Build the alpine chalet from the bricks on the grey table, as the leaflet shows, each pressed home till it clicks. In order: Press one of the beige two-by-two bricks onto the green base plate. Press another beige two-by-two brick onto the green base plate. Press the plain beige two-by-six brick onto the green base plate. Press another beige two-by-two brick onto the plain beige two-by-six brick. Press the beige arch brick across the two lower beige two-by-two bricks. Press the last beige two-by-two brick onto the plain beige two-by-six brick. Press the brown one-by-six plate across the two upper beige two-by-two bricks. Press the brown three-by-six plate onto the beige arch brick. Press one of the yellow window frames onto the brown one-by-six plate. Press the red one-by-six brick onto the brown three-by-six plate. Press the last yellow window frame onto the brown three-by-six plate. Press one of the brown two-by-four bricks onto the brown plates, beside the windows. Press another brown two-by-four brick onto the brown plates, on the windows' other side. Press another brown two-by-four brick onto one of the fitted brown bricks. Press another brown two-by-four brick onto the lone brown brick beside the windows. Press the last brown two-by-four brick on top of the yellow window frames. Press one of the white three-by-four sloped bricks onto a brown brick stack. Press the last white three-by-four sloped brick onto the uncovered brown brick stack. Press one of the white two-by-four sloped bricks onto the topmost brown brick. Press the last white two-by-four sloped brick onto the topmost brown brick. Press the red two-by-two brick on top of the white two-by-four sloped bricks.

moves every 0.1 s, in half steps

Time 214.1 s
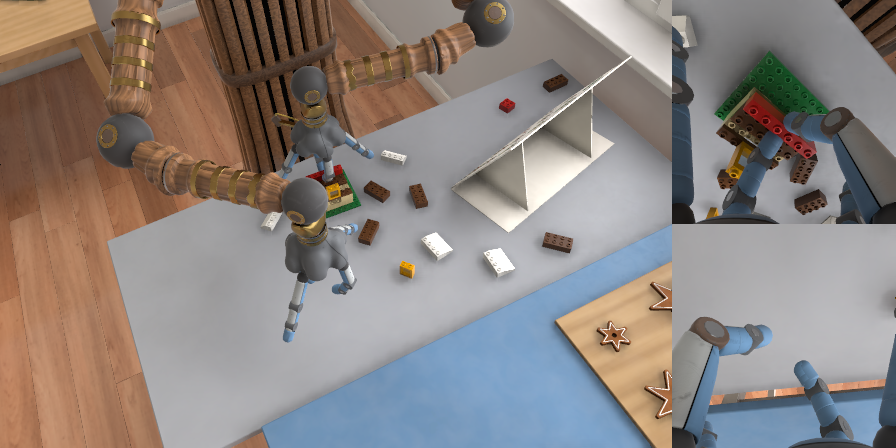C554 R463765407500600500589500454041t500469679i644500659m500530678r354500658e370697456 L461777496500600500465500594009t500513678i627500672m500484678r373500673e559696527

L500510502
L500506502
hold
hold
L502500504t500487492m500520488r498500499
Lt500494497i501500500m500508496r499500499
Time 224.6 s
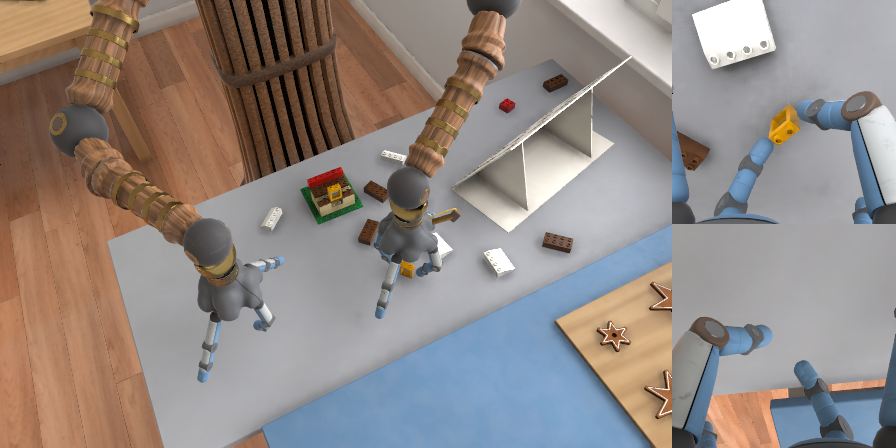C554 R422766388500600500589500454041t500469679i644500659m500530678r354500658e346693461 L509787429500600500589500454044t500532679i644500659m500468679r354500657e556666509

hold
Lt500495500m500504500
hold
Lt500495500m500504500
Lt500495500m500505500
Lt500495500
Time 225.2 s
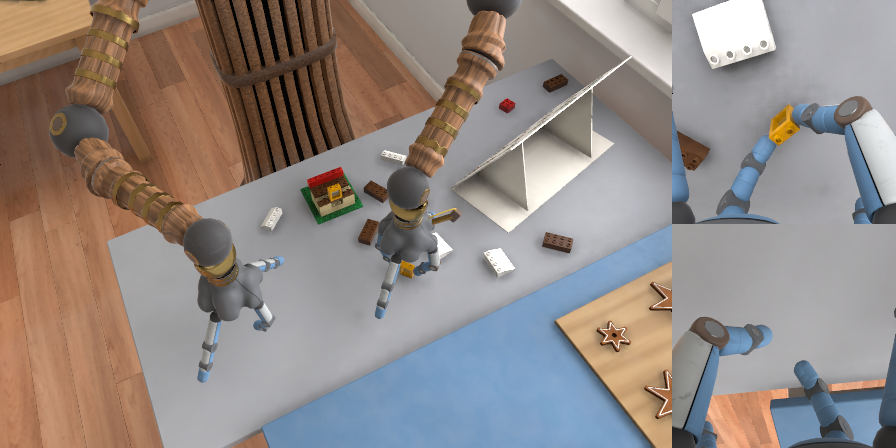C554 R422766388500600500589500454041t500469679i644500659m500530678r354500658e346693461 L509787429500600500589500454032t500525679i644500659m500474679r354500657e556666509

Lt500495500m500505500
Lt500497500m500502500
Lt500497498i501500499m500506497r501500501
Lt500493496i497500502m500511494r504500504
Lt500490494i493500506m500515492r508500506
L500490504i491500507r508500506
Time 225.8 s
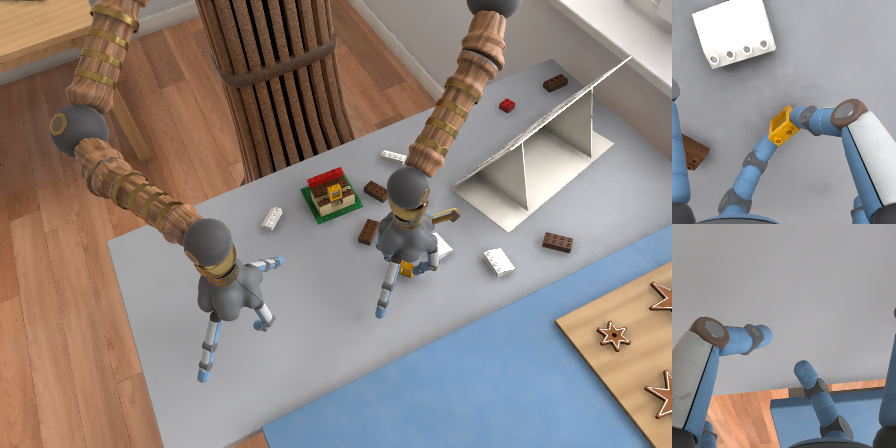C554 R422766388500600500589500454041t500469679i644500659m500530678r354500658e346693461 L509787429500600500589500454027t500523679i639500664m500476678r358500661e556666509

L498478506i493500505r508500506
L489466518500494500500i494500504r508500505e506476496
L475458539500484500500i494500504r508500505
L458454561500476500500i493500504r508500505
L444456580502468500500i494500504r507500504
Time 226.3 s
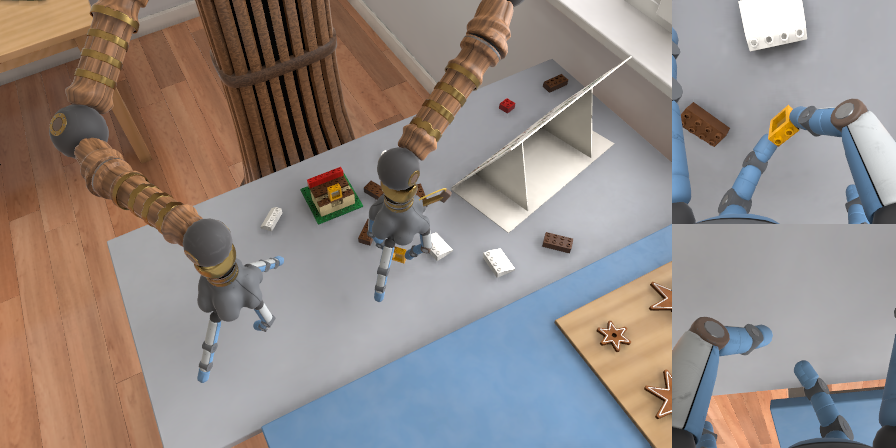C554 R422766388500600500589500454041t500469679i644500659m500530678r354500658e346693461 L504778436500600499593500463026t500522678i628500671m500476678r371500669e561659510

L435456590502464500500i495500503r507500504e518472507
L431458594502462500500i496500502r507500504e510476502
L431458594502462500500e508480502
L431458594502464500500i498500501r505500503e504486500
L431458594502464502500i497500501r505500503e498496498
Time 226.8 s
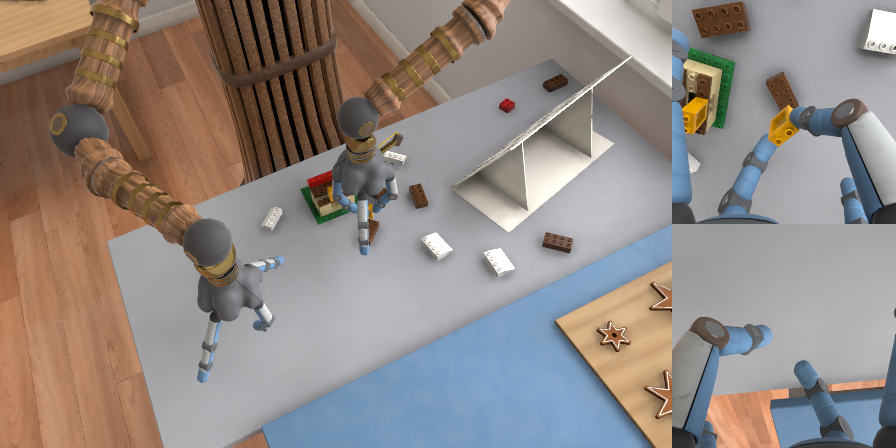C554 R422766388500600500589500454041t500469679i644500659m500530678r354500658e346694461 L485767461500600499600500498026t500522678i622500675m500476678r380500674e565652512

L431460594502462502500e494500496
L433472594502462500500e486512492
L433488594502462500500i496500501r502500501e478528489
L440508582502468500500e476536489
L454524563502476500500e476540491
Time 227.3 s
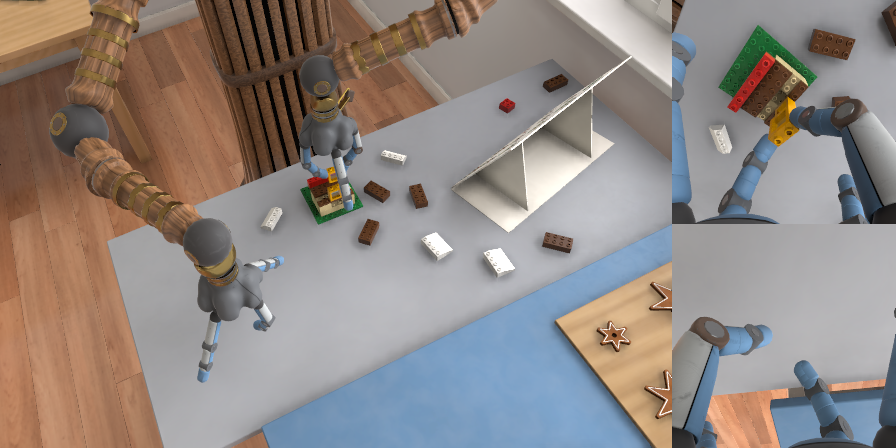C554 R422765388500600500589500454041t500469679i644500659m500530678r354500658e347693461 L467761485501600499595500532026t500522678i616500676m500476678r384500677e562655510

L471530541502484502500e482540497
R502498502 L485526524502492502500e488528500
L496516512
hold
L500500504
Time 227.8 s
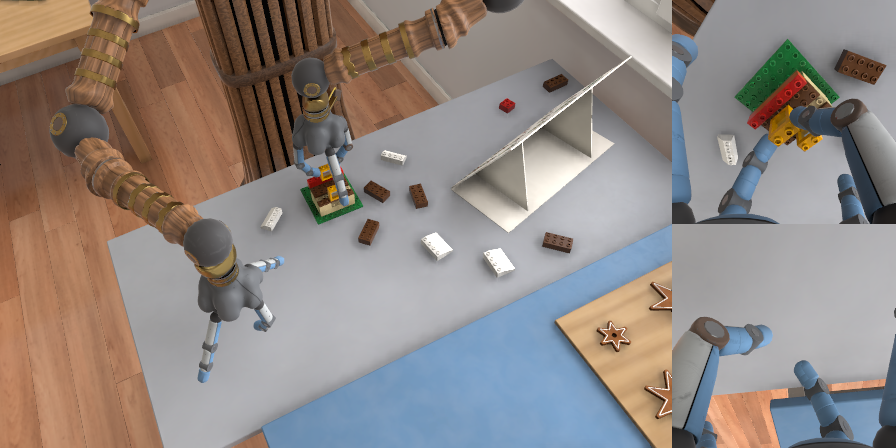C554 R423766388500600500589500454041t500469679i644500659m500530678r354500658e347693461 L463767491500600500592500539026t500522678i616500677m500476678r384500677e559661509

hold
hold
L502510502
L504520500
L502526502
L500526504498500500500
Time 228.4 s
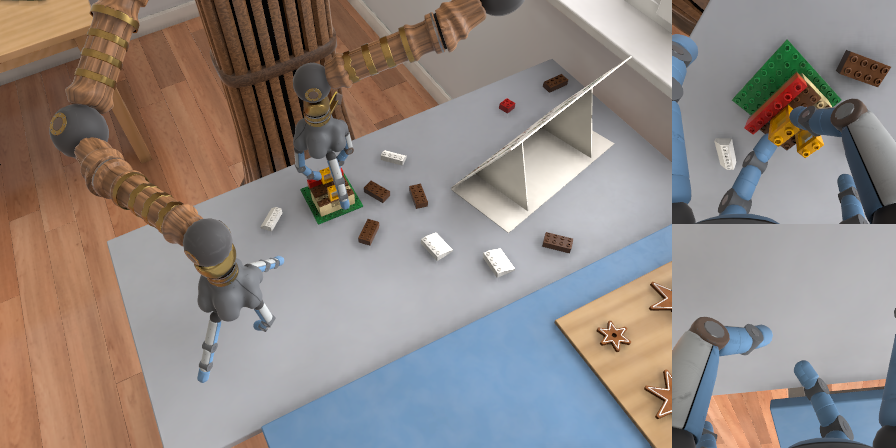C554 R422766388500600500589500454041t500469679i644500659m500530678r354500658e347693461 L463771491500600500592500539026t500522678i616500677m500476678r384500677e559664510

L500518504
L500510504
L502508502
L502510502
L502510502
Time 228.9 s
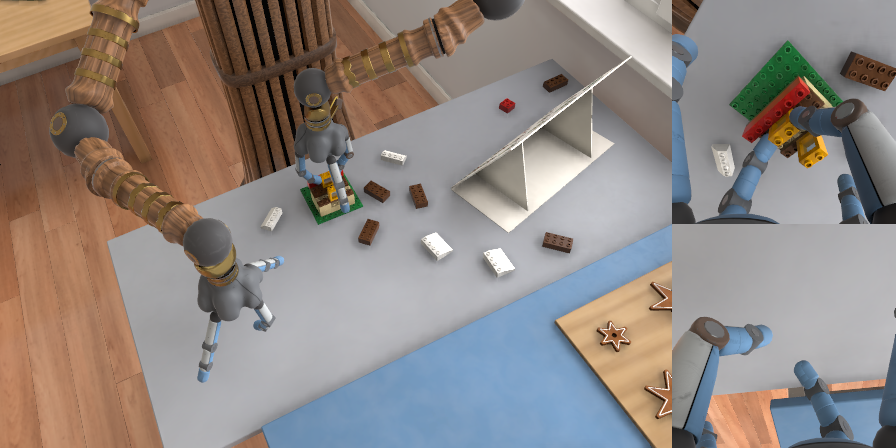C554 R422766388500600500589500454041t500469679i644500659m500530678r354500658e347693461 L463775491500600500592500539026t500522678i616500677m500476678r384500677e558666510

L502510502
hold
hold
L502504502
L502502502
L502500502
L502498502
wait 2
Lt500495498m500507497
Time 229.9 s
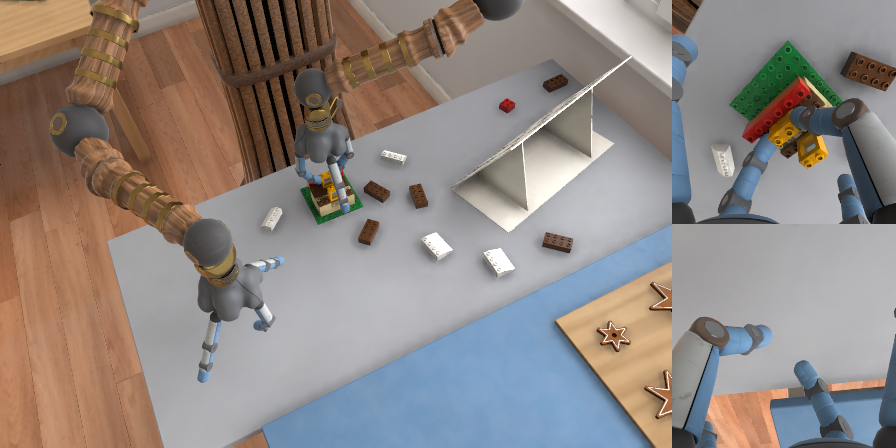C554 R422766388500600500589500454041t500469679i644500659m500530678r354500658e347693461 L463775491500600500592500539027t500523678i616500677m500476678r384500677e558667510

Lt500500499m500501500
Lt500501500m500499500
Lt500502500m500499500
Lt500502500m500498500
L500498504t500503500i502500499m500497500r498500499
Lt500506500i513500493m500493500r486500493
Li517500491m500495500r480500489
Lt500504500i521500487r481500488
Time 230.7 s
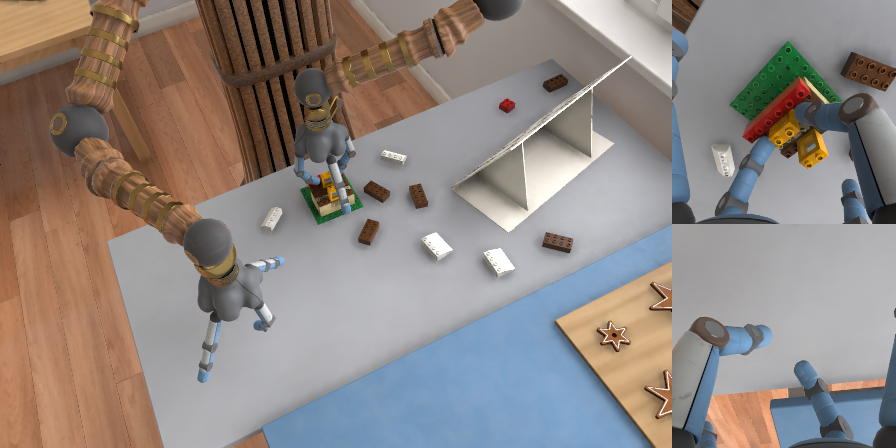C554 R422766388500600500589500454041t500469679i644500659m500530678r354500658e347693461 L463775491500600500592500539041t500530678i626500671m500469678r372500671e558667510

Lt500502501i514500491r485500490
Li511500492r489500491
L502498502i507500495r492500494
Li506500495m500499500
Lr498500498
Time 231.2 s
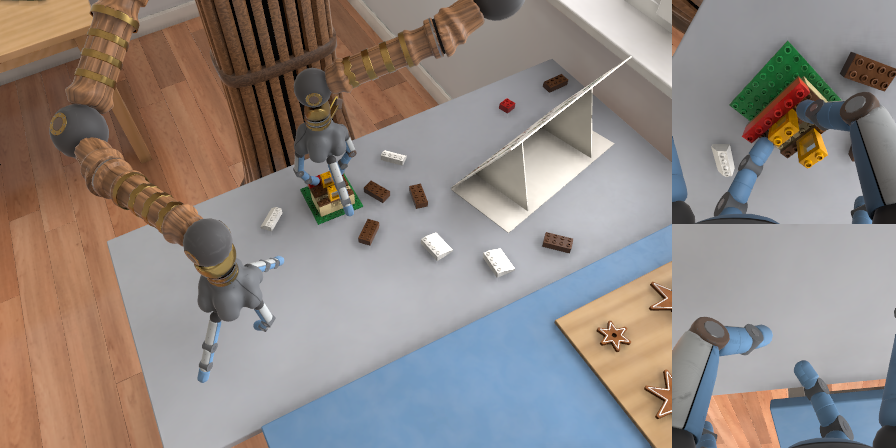C554 R422766388500600500589500454041t500469679i644500659m500530678r354500658e347693461 L463774491500600500592500539044t500532679i644500659m500469678r355500658e558666510

L500498502
L500496502
L502490502e498490496
L502480504
L510470502500496500500
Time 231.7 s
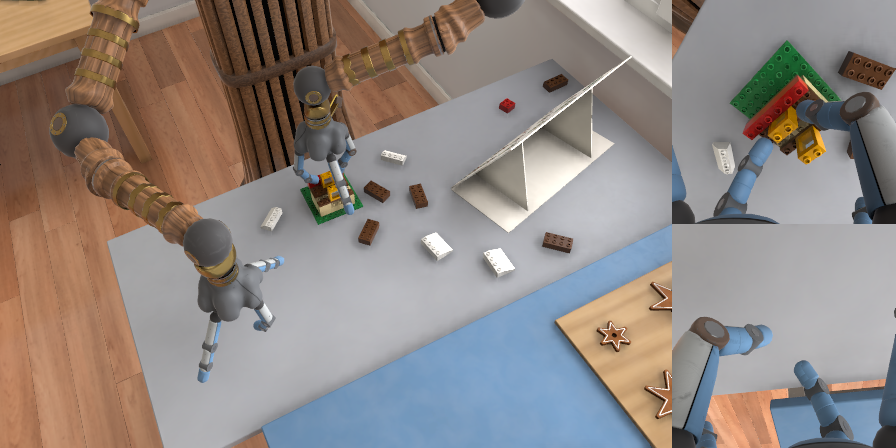C554 R422766388500600500589500454041t500469679i644500659m500530678r354500658e347693461 L463772491500600500592500539044t500532679i646500657m500468678r355500658e559664510

L526460503500488500500
L552464501500478500500
L582484502500466500500e571486552
L596516503500458500500e570502562
L592548503502460500500e558524564
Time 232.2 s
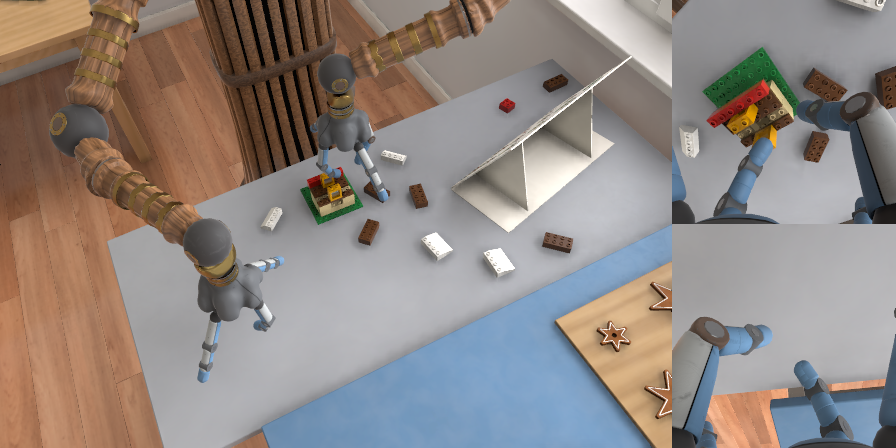C554 R423766388500600500589500454041t500469679i644500659m500530678r354500658e347693461 L479767491500600499579500561044t500532679i646500657m500468679r354500658e573661520

L574562502502468500500e539536553
L556562502500476500500e525534541
L538550501498484500500
L524532501498490498500
L512516502
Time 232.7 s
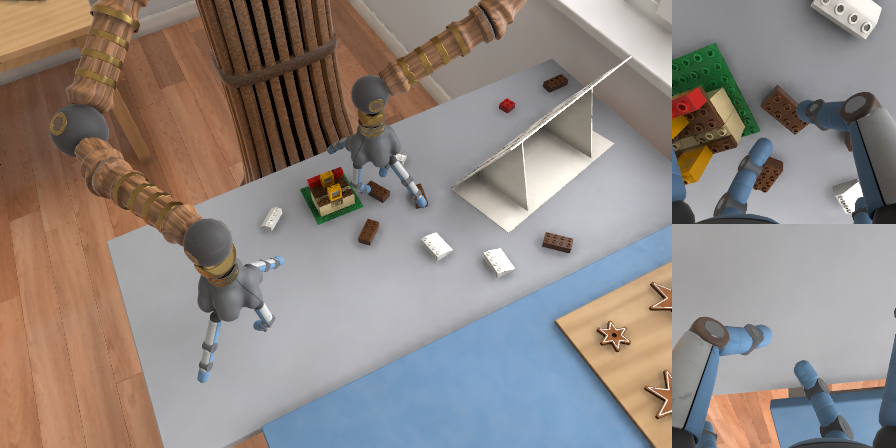C554 R422766388500600500589500454041t500469679i644500659m500530678r354500658e347694461 L493782491500600500565500576044t500532679i646500657m500468679r354500658e580669531

L506506502500498500500
hold
hold
hold
L500506504
L500516504
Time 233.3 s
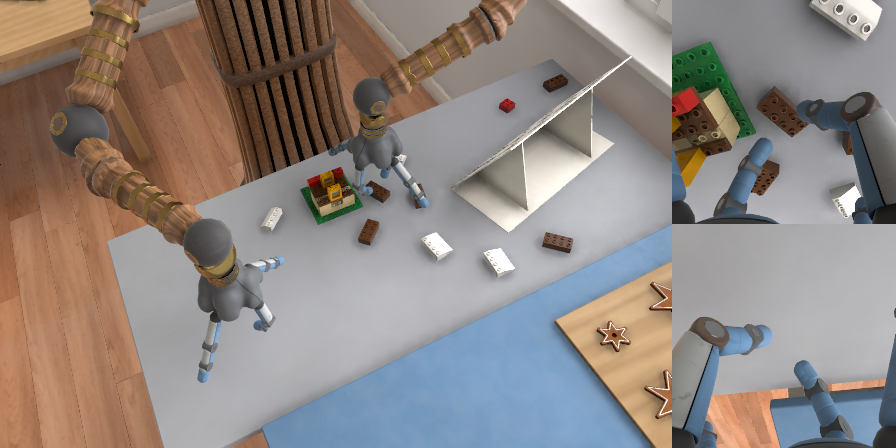C554 R422766388500600500589500454041t500469679i644500659m500530678r354500658e347693461 L494783491500600500564500577044t500532679i646500657m500468679r354500658e580670531

L500526502
L500530502
L502524502
L502516504
hold
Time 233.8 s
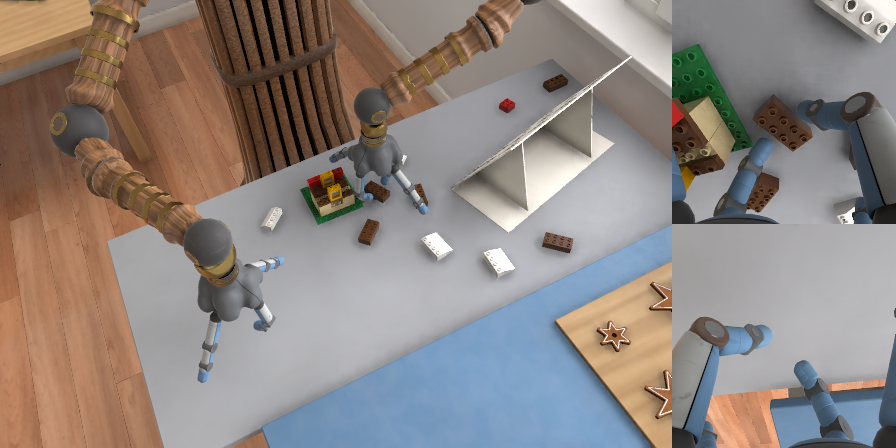C554 R422766388500600500589500454041t500469679i644500659m500530678r354500658e347693461 L494790491500600500564500577044t500532679i646500657m500468679r354500658e578674532

hold
hold
Lt500494500m500504501
L500500502
Lt500494500m500505500
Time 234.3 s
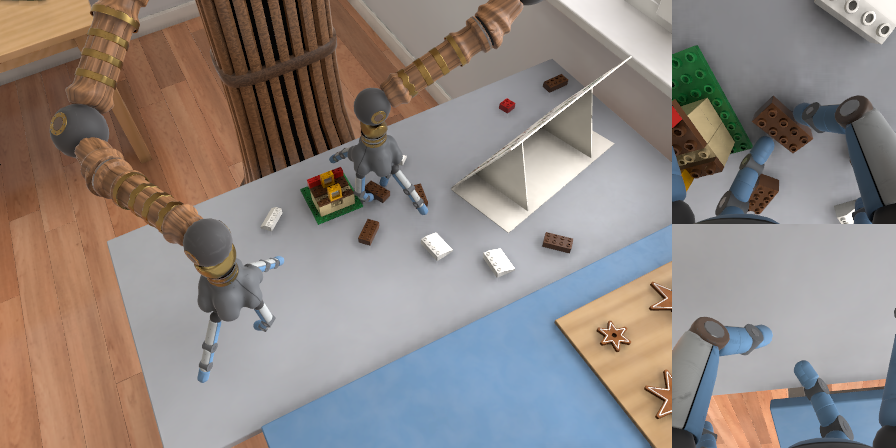C554 R422766388500600500589500454041t500469679i644500659m500530678r354500658e347693461 L494790491500600500564500577036t500527679i646500657m500471680r354500658e578674532

Lt500494499m500506499
Lt500494500m500506500
Lt500495500m500505500
Lt500497498i500500501m500505497
Lt500490494i495500504m500516491r505500504
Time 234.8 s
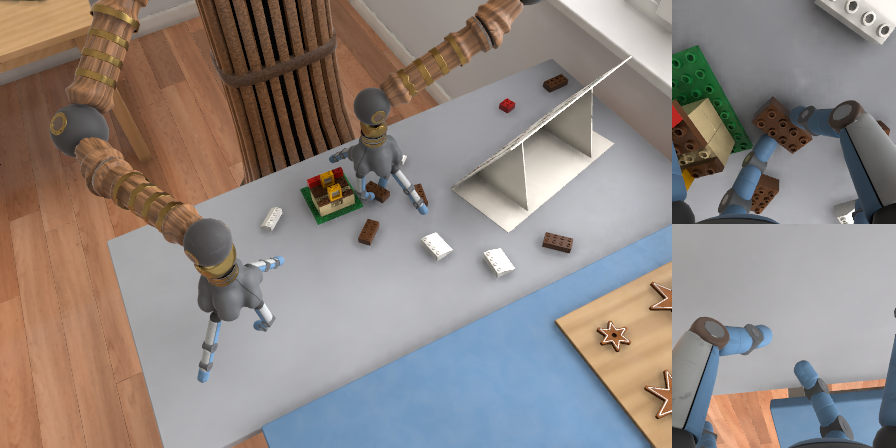C554 R422766388500600500589500454041t500469679i644500659m500530678r354500658e347693461 L494790491500600500564500577028t500522679i647500657m500475679r355500658e578674532

Lt500483489i493500506m500525484r508500506
Lt500482489i489500509m500526484r508500506
L500492502t500482490i493500505m500526485r508500506
L500478502i495500503r508500505e502484494
L492456502500506500500i498500501r508500505e500468484
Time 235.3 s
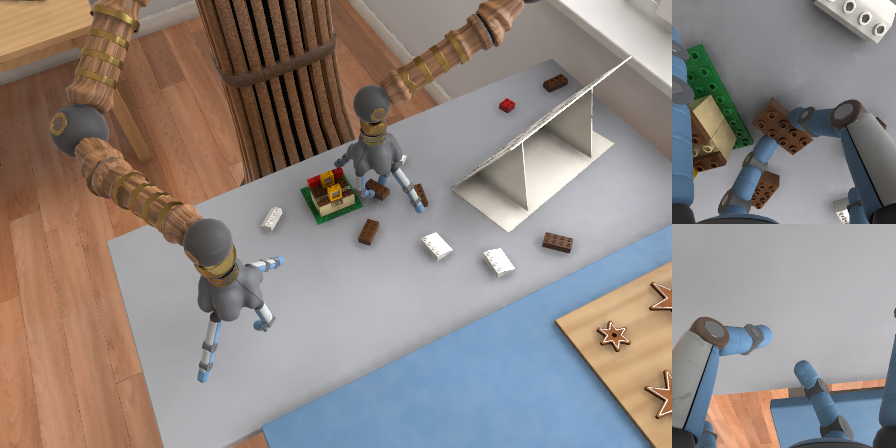C554 R422766388500600500589500454041t500469679i644500659m500530678r354500658e347693461 L494787491500600500565500576025t500521678i627500672m500476678r367500667e579673532

L476432499500516500500i501500499r508500505
L458418497500526500500
L440414496500538500500t500482490i504500497r506500504
L432428496500542500500r506500504e456450439
L432450494500542500500r506500504
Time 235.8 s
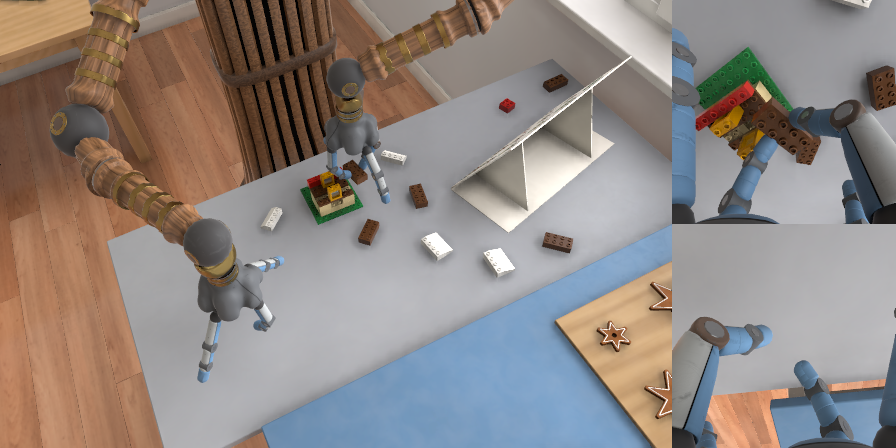C554 R422766388500600500589500454041t500469679i644500659m500530678r354500658e347693461 L479767489500600500585500553025t500521678i623500675m500476678r377500673e573660520

L446474496500534500500r507500504
L466494499500522500500r507500503
L484504502500512500500
L496502502
L500498502500500502500
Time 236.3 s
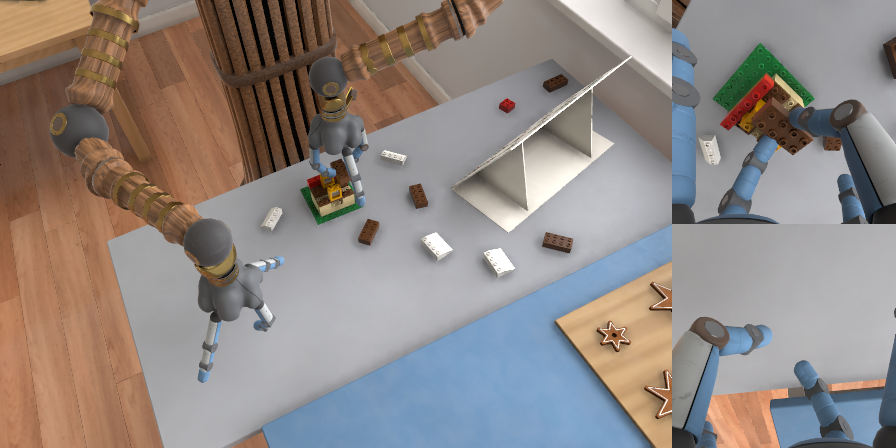C554 R423766388500600500589500454041t500469679i644500659m500530678r354500658e347693461 L473766488500600500592500540025t500521678i623500675m500476678r385500677e566658514

hold
L500500504
hold
hold
hold
hold
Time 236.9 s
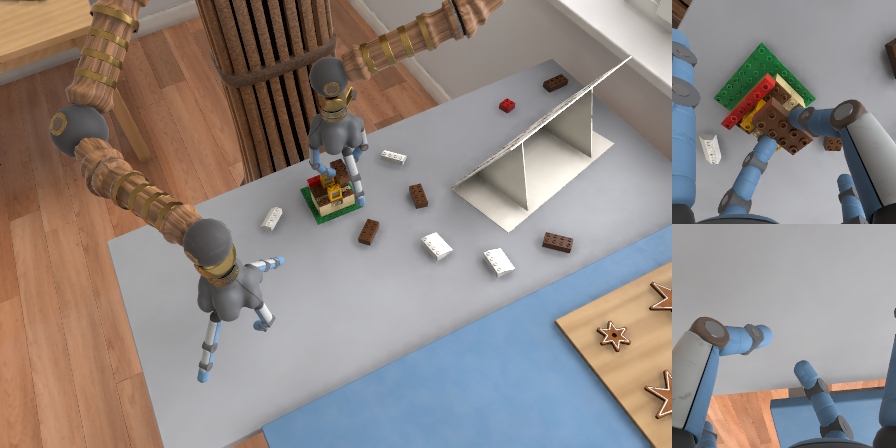C554 R422766388500600500589500454041t500469679i644500659m500530678r354500658e347693461 L473766489500600500592500540025t500521678i623500675m500476678r385500677e567658514

L504510504500500498500
L506522504500502498500
L504532502
L502538502
L498538502e486520496
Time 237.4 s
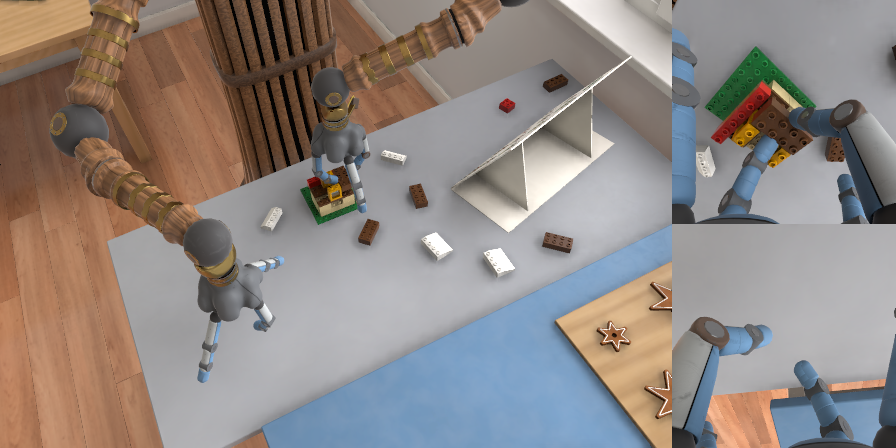C554 R422766388500600500589500454041t500469679i644500659m500530678r354500658e347693461 L473774489501600500592499539025t500521678i623500675m500476678r385500677e565662514

L496530504500500500500
L498518504
L502510504
L502510502
L502518502
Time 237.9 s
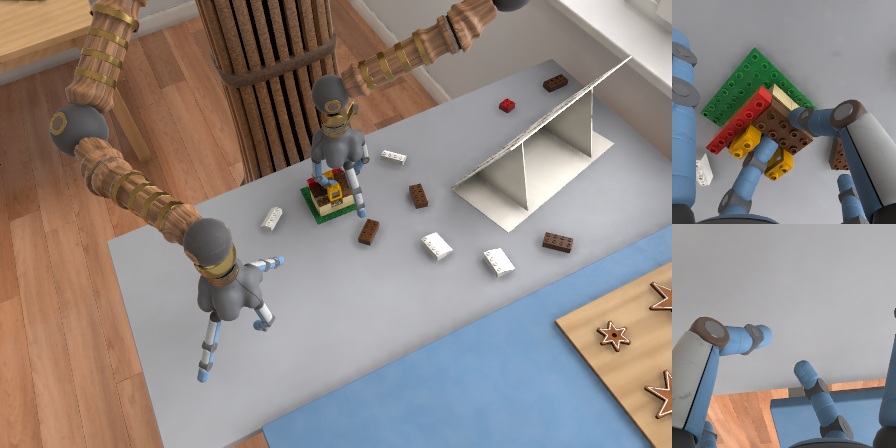C554 R422765388500600500589500454041t500469679i644500659m500530678r354500658e347693461 L473778489501600500592499539025t500521678i623500675m499476678r385500677e564665514

L502522504
L502524504
hold
hold
L502514504
L502506504
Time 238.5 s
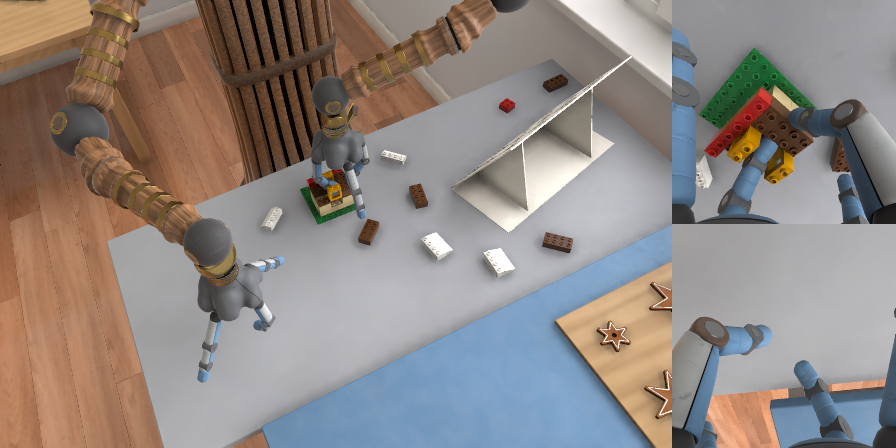C554 R422766388500600500589500454041t500469679i644500659m500530678r354500658e347693461 L473779489501600500592499539025t500521678i623500675m499477677r385500677e564666514

L502502504
L502498504
hold
hold
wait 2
Lt500486493i505500497m500520490
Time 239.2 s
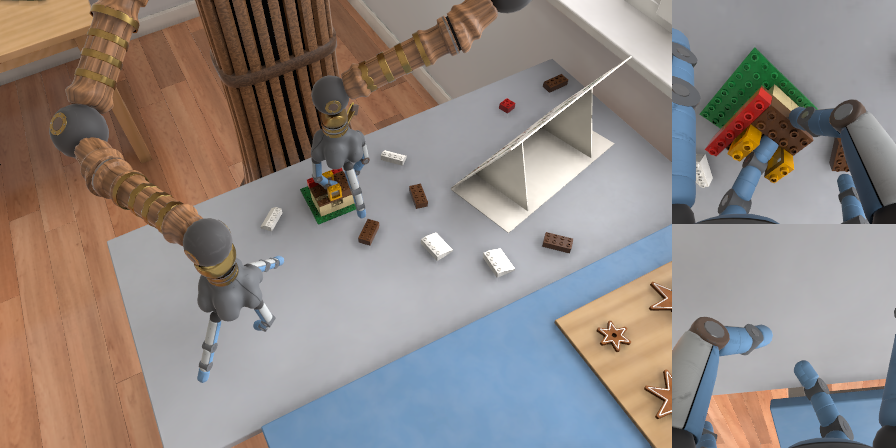C554 R422766388500600500589500454041t500469679i644500659m500530678r354500658e347693461 L473778489501600500592499539025t500521678i623500675m499476677r385500677e564665514

Lt500495498i502500499m500507497
L500498502t500501500i501500500m500499500
Lt500501500i499500500m500499500
Lt500502499m500499499
Lt500502499i498500502m500498499
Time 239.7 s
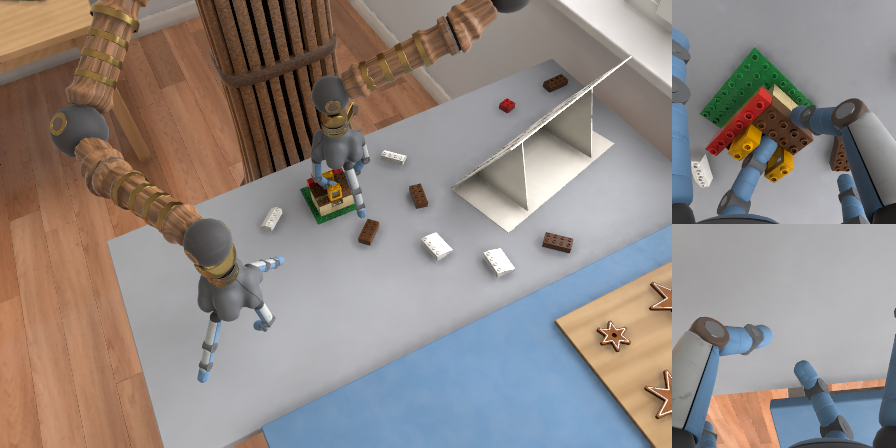C554 R422766388500600500589500454041t500469679i644500659m500530678r354500658e347693461 L473778489501600500592499539030t500524679i622500675m499474678r385500677e564665514

Lt500508499i505500497m500494500r490500495
Lt500507500i515500491m500493501r480500489
Li519500487m501495502
Lt500502501i517500488m501499501r485500490
Li510500492r489500492
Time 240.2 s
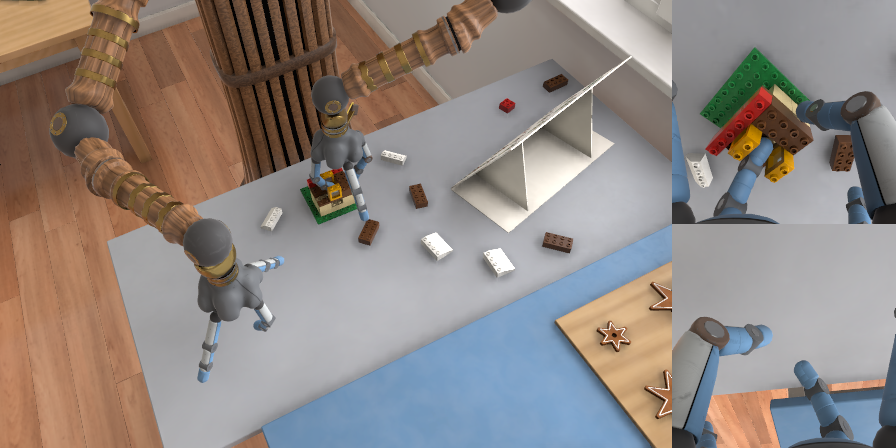C554 R422766388500600500589500454041t500469679i644500659m500530678r354500658e347693461 L473778489501600500592499539044t500531678i640500663m500468679r365500666e564665514

Li505500495r491500493
Li503500497r493500495
L502498502i503500497
Li503500497r498500498
L500496502m500499500
